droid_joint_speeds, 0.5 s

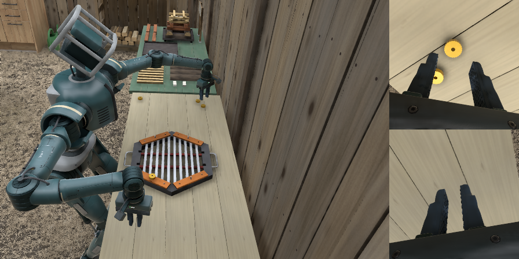R joints 97 88 -94 110 -88 93 -69, 365 -444 140, -1 0 -100, -100 -1 1, 18. L joints 88 60 -98 48 96 -83 -49, 509 570 78, 0 -1 -100, -59 -81 0, 42. Torso joints 375. Base. Camera 584 -1095 1037, -6 81 -59, 99 12 7

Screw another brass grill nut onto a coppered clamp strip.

[0.00, 0.00, 0.00, 0.00, 0.00, 0.00, 0.00, 0.84, -0.25, -0.08, 0.04, -0.11, 0.03, 0.22, -0.04, 0.62, 0.000, 0.000, 0.000, 0.000]
